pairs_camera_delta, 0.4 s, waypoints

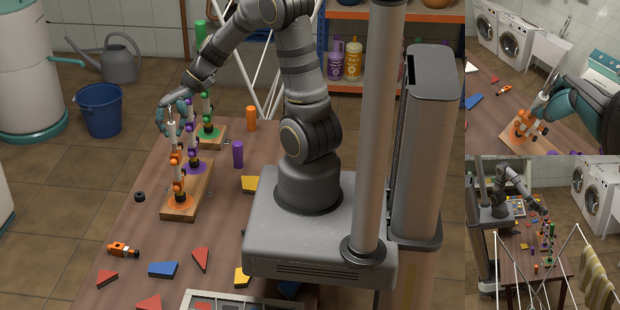R -141 -54 1515, 2 97 24, -100 0 7, 12, tips 13 27 104, 20 52 106, 6 51 105. Base. Camera 1069, -4 -81 -58

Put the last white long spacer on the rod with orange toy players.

position x=+2 y=+26 z=+18 rotation rx=+0.8 ry=-0.1 rz=+0.2 grip=-12 thumb thumb_x=+0 thumb_y=+7 thumb_z=-2 index index_x=-1 index_y=-5 index_z=-1 middle middle_x=+0 middle_y=-3 middle_z=-1 | base forward=+0 left=+0 turn_left=+0.0
